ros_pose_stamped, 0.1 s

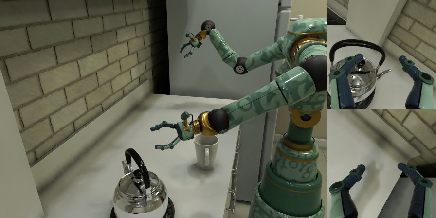R 555 -167 299, 68 21 -71, 58 -74 34, 44, tips 0 -28 96, 0 27 96. L 430 559 232, 87 48 -15, 49 -79 36, 48, tips 0 29 96, 0 -30 97. Camera 199 1107 565, 32 -86 -39, -94 -33 -5
right_pose: {position: {x: 0.5546, y: -0.1674, z: 0.2992}, orientation: {x: 0.851, y: 0.360, z: 0.381, w: 0.037}}
right_gripper: {position: 0.0439}
right_thumb: {thumb_x: 0.0000, thumb_y: -0.0278, thumb_z: 0.0961}
right_index: {index_x: 0.0000, index_y: 0.0271, index_z: 0.0964}
left_pose: {position: {x: 0.4296, y: 0.5594, z: 0.2317}, orientation: {x: -0.686, y: -0.319, z: -0.652, w: 0.044}}
left_gripper: {position: 0.0485}
left_thumb: {thumb_x: 0.0000, thumb_y: 0.0295, thumb_z: 0.0965}
left_index: {index_x: 0.0000, index_y: -0.0299, index_z: 0.0966}

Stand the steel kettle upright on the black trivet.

right_pose: {position: {x: 0.5542, y: -0.1673, z: 0.2993}, orientation: {x: 0.851, y: 0.360, z: 0.381, w: 0.037}}
right_gripper: {position: 0.0443}
right_thumb: {thumb_x: 0.0000, thumb_y: -0.0279, thumb_z: 0.0961}
right_index: {index_x: 0.0000, index_y: 0.0273, index_z: 0.0965}
left_pose: {position: {x: 0.4250, y: 0.5576, z: 0.2436}, orientation: {x: -0.728, y: -0.280, z: -0.619, w: 0.090}}
left_gripper: {position: 0.0486}
left_thumb: {thumb_x: 0.0000, thumb_y: 0.0295, thumb_z: 0.0964}
left_index: {index_x: 0.0000, index_y: -0.0301, index_z: 0.0972}
